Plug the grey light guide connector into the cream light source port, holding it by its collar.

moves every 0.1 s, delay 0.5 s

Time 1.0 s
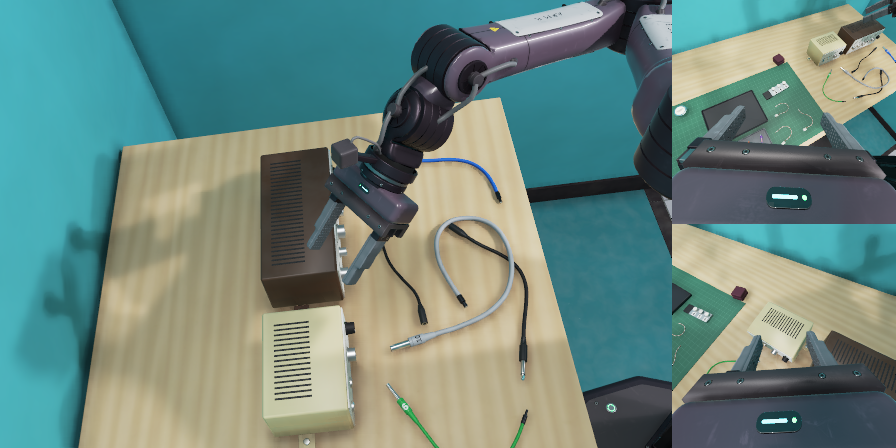C555 R475693364443567453437502578063e580656430 L547664235436567536549500587110e662641204

R537534501501511501489e493482499
R538533501501511501500e483488501
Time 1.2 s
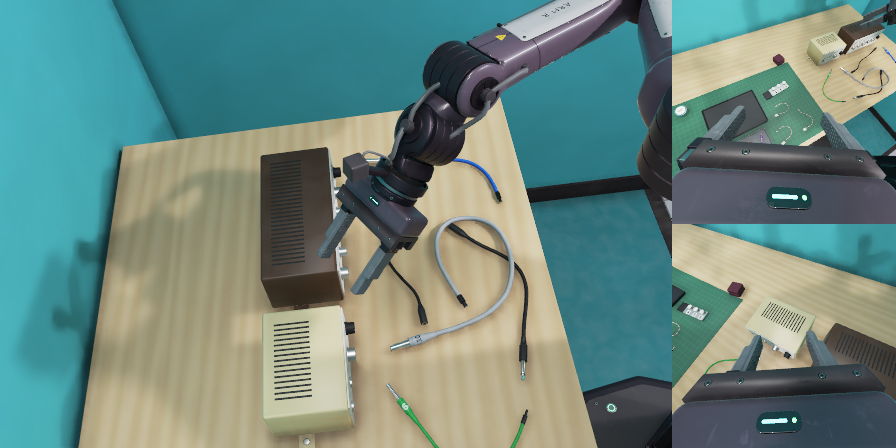C555 R478698364442568456440501580056e582645432 L547663235436567536549500587110e661641204

R533528502500509500500e479497501
R521518502500506500500e483502502
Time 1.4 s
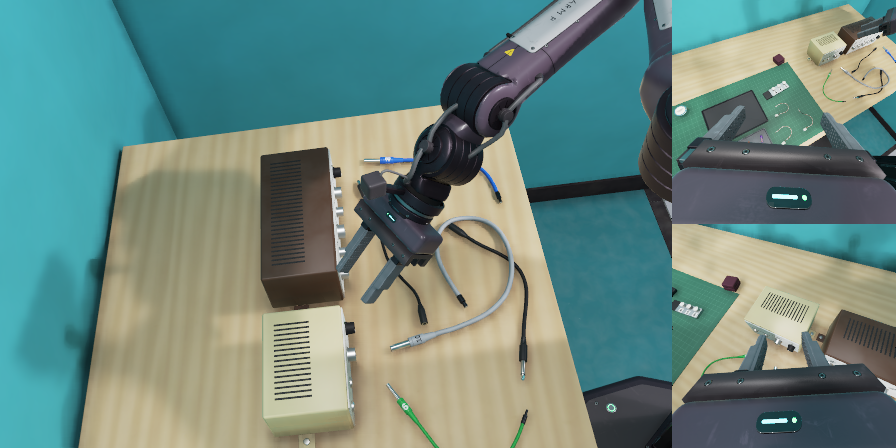C555 R483706363440569460446502584042e583634433 L547664235436567536549500587110e661641204

R511509502501503500500e485501501
R505505505502502501500e452486496
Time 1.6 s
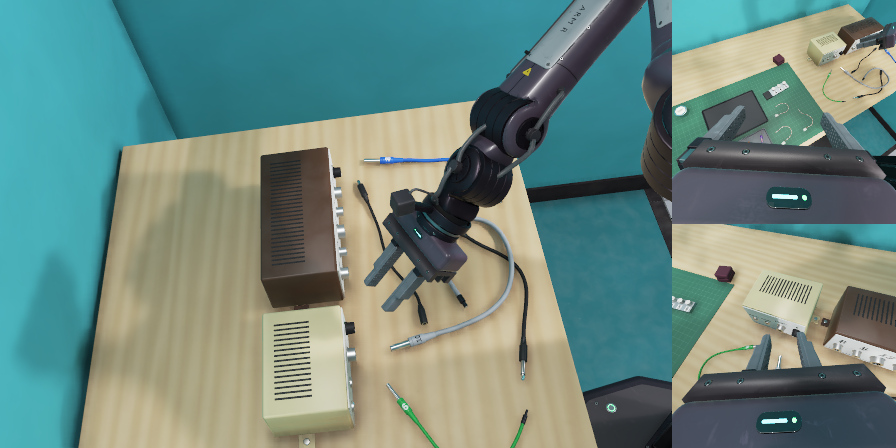C555 R491714363437569465453501588030e583628433 L547663235436567536549500587110e661641204

R506505503501502501500e413479485
R510509497499502499500e417493479
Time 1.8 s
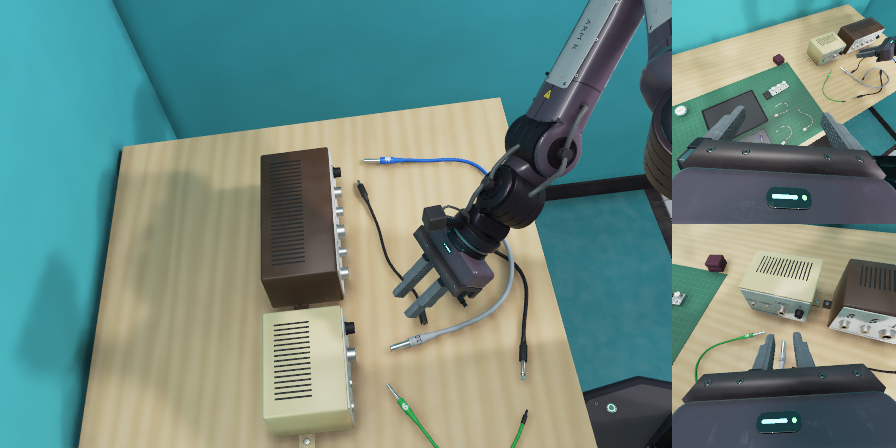C555 R501723363433569471461501592026e577625433 L547663235436567536549500587110e661641204

R510509496498503499500e447509483
R510508499499503501500e462516487
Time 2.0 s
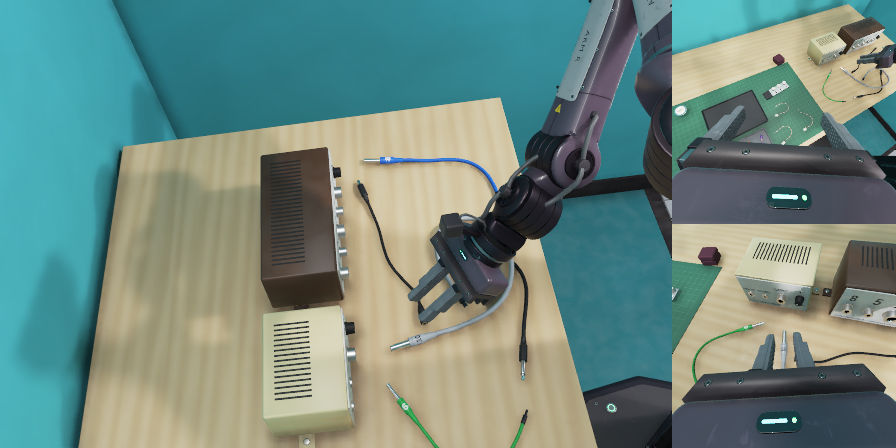C555 R503725363433569473463500593026e576625433 L547664235436567536549500587110e661641204

R513511502501503501500e453525479
R513514501501504500500e449535471
